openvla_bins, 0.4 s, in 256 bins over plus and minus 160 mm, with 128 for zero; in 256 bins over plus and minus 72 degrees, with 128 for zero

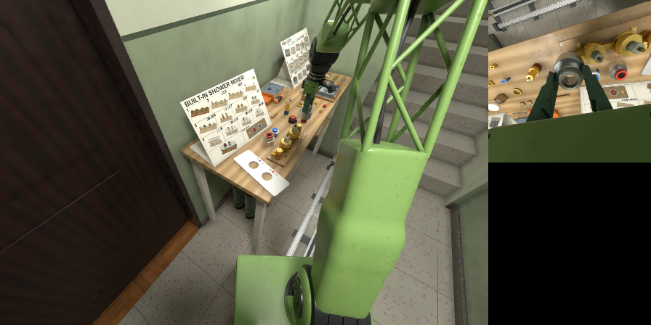R 290 -247 849, 0 66 75, -57 62 -54, 43. Camera 641, 0 -66 -75

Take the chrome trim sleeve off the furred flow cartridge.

164 140 197 128 128 128 82
